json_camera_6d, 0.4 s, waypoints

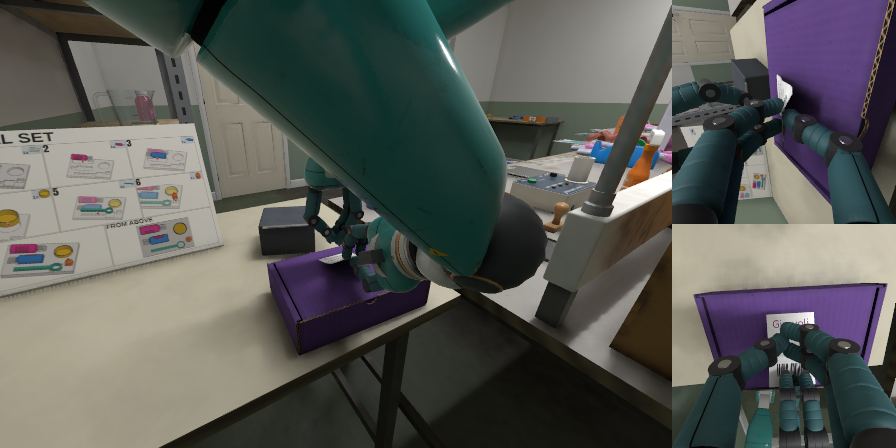R -5 17 458, -2 88 48, 90 -20 39, 0, tips 0 -3 144, 12 5 146, -12 6 146. L 31 52 417, -34 17 93, 16 98 -12, 0, tips 0 6 145, 12 -8 146, -12 -7 147. Base. Head -20 25. Camera 323, 0 -91 -42
{"right": {"position": [-0.005, 0.017, 0.458], "rotation": [-0.439, -0.442, 0.782, 0.898, -0.196, 0.394], "gripper": 0.000, "thumb": [0.000, -0.003, 0.144], "index": [0.012, 0.005, 0.146], "middle": [-0.012, 0.006, 0.146]}, "left": {"position": [0.031, 0.052, 0.417], "rotation": [0.928, -0.107, 0.357, 0.159, 0.980, -0.120], "gripper": 0.000, "thumb": [0.000, 0.006, 0.145], "index": [0.012, -0.008, 0.146], "middle": [-0.012, -0.007, 0.147]}, "base": [0.000, 0.000, 0.000], "head": [-0.349, 0.436]}

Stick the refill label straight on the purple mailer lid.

{"right": {"position": [-0.004, 0.027, 0.458], "rotation": [-0.446, -0.439, 0.780, 0.895, -0.198, 0.400], "gripper": 0.000, "thumb": [0.000, -0.003, 0.144], "index": [0.012, 0.003, 0.146], "middle": [-0.012, 0.005, 0.146]}, "left": {"position": [0.033, 0.061, 0.417], "rotation": [0.928, -0.108, 0.358, 0.160, 0.980, -0.120], "gripper": 0.000, "thumb": [0.000, 0.002, 0.144], "index": [0.012, -0.003, 0.144], "middle": [-0.012, -0.002, 0.145]}, "base": [0.000, 0.000, 0.000], "head": [-0.348, 0.436]}
